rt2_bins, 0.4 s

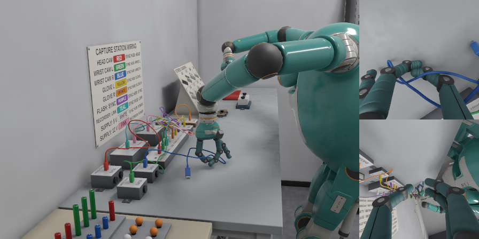R 415 -308 1005, -12 74 -67, -97 7 25, 23, tips 0 -21 145, 12 19 147, -12 19 147. L 430 292 819, 1 2 -100, 78 63 2, 24, tips 0 -7 129, 12 -3 141, -12 -92 136. Base. Camera 229 1506 1275, 23 -94 -24, -97 -23 -3

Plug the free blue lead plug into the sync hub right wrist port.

0 128 128 128 128 128 128 209 128 128 128 128 128 128 128 128 128 129 128 133 128 128 128 83 128 150 128 128 128 128 128 138 128 128 128 128
